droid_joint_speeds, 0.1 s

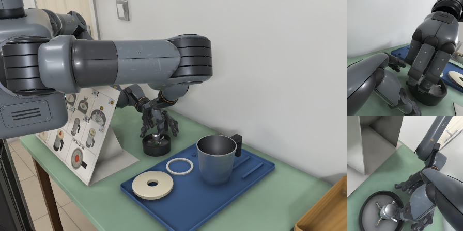R joints 85 33 -98 106 106 -31 -34, 403 118 62, -2 0 -100, -33 94 1, 43, tips 17 17 124, 26 76 125, 6 77 125, -13 40 67. L joints 46 77 -102 109 39 29 75, 422 140 27, -27 -79 -55, -92 38 -9, 96, tips 17 13 122, 29 -106 123, 6 -107 124, -13 -40 67. Torso joints 678. Base. Camera 140 -845 618, 29 84 -45, 94 -35 -4

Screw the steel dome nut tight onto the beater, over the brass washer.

[0.00, 0.00, 0.00, 0.00, 0.00, 0.00, 0.00, 0.55, 0.000, 0.000, 0.000, 0.000, 0.000, 0.000, 0.000, 0.000, 0.000, 0.000, 0.000, 0.000, -0.22, -0.09, 0.24, 0.19, 0.19, -0.29, -0.29, 0.00, 0.000, 0.000, 0.000, 0.000, 0.000, 0.000, 0.000, 0.000, 0.000, 0.000, 0.000, 0.000, 0.000, 0.000, 0.000, 0.00]
